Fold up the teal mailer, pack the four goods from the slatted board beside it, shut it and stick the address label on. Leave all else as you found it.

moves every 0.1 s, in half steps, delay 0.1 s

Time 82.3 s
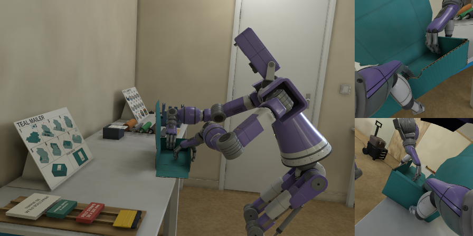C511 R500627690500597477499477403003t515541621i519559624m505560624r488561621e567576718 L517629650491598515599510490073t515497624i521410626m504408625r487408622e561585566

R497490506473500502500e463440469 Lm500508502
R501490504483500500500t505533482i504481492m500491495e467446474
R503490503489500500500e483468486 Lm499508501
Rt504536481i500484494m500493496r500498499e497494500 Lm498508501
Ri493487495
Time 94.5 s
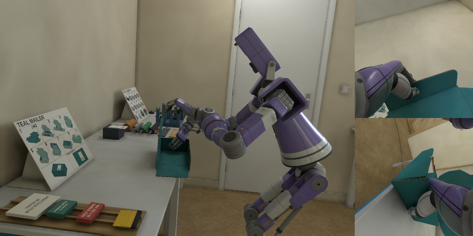C511 R500627690436577506497505400004t515536625i521556626m504556626r487557622e598596732 L491565651422545543549587500000t516460624i522448626m504449624r487451623e562583560

L470544502499500516500t498488496i497511496m500501500
L472544503500500511500t498490497i497510497
L473542502500500508500t499490497i499508497m500501500
L482530502t500490497i500505498m500499500
Lt500490497i500503499r502508496
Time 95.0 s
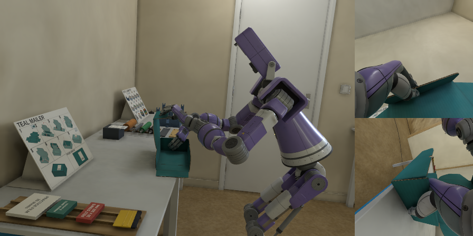C511 R500627690436577506497505400004t515536625i521556626m504556626r487557622e598596732 L485572652416532543535594499000t514464625i521451625m504448625r486448623e566589563

L494516500t500491497
Ri499490496m501494497 L496512501501498493500i500502499r502508497e496496499
L508498500501498484500t501492497r502507497
L523480500501500476500
L531470500501500470500t501492498i500501500m500501500
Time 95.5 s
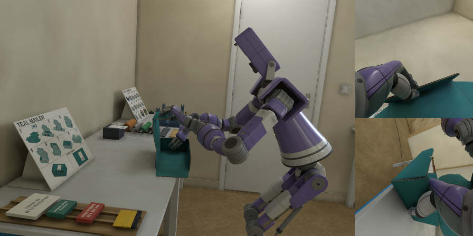C511 R500627690436577506497505400004t515536625i521556625m504556625r487557622e598596732 L486571652416534543537593500000t514464625i521451625m504447624r486447623e566589563

L530470501501500473500
L518482501500500483500
Li499503499
hold
hold
